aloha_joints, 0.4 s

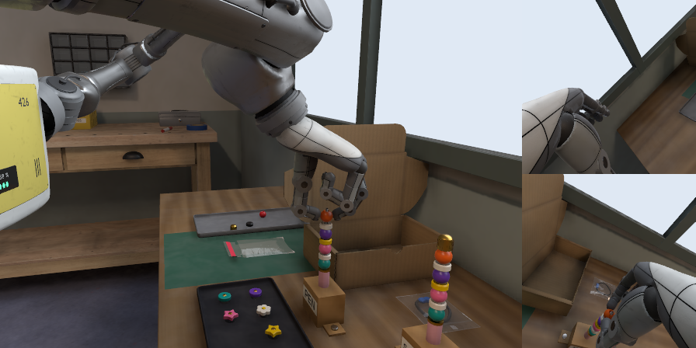R joints 97 70 -88 100 -100 56 -120, 656 -194 147, 0 12 -99, 100 0 0, 6, tips 17 36 122, 18 67 124, 7 49 67, -11 47 60. L joints 61 100 -26 115 94 -83 38, 548 460 338, 0 0 -100, -100 0 0, 104, tips 9 10 133, 25 -112 135, 6 -113 135, -11 -113 131. Torso joints 579. Camera 559 -678 323, 2 97 -23, 100 -2 0
[1.059, 1.741, -0.462, 2.001, 1.645, -1.449, 0.656, 1.00, 0.009, 0.010, 0.133, 0.025, -0.112, 0.135, 0.006, -0.113, 0.135, -0.011, -0.113, 0.131, 1.697, 1.220, -1.541, 1.749, -1.754, 0.980, -2.088, 0.06, 0.017, 0.036, 0.122, 0.018, 0.067, 0.124, 0.007, 0.049, 0.067, -0.011, 0.047, 0.060, 0.579]

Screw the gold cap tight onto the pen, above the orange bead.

[1.058, 1.741, -0.462, 2.001, 1.646, -1.449, 0.656, 1.00, 0.009, 0.010, 0.133, 0.025, -0.112, 0.135, 0.006, -0.113, 0.135, -0.011, -0.113, 0.131, 1.711, 1.225, -1.533, 1.746, -1.735, 0.996, -2.100, 0.16, 0.016, 0.027, 0.122, 0.017, 0.074, 0.123, 0.007, 0.046, 0.076, -0.011, 0.045, 0.067, 0.579]
